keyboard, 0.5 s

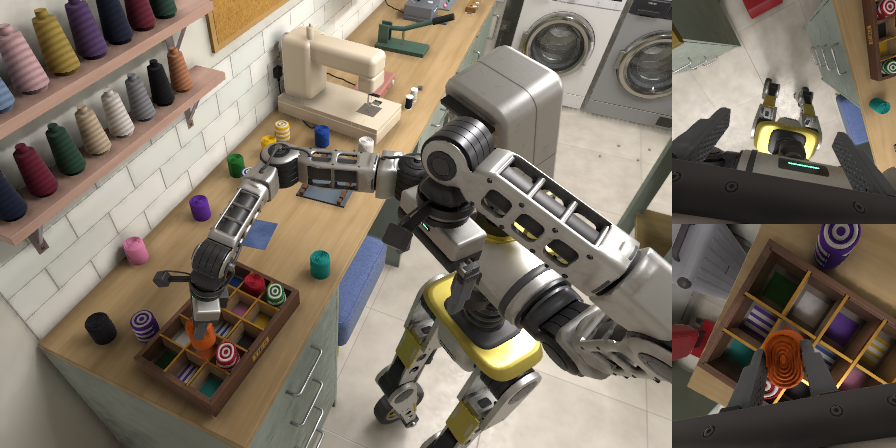R -283 862 546, -29 95 -8, -28 0 96, 35. L 134 511 411, 0 100 0, -48 0 88, 110. Base. Camera 993, 1 71 70, 100 -1 0

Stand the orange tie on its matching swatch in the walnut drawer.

R> f48 x1
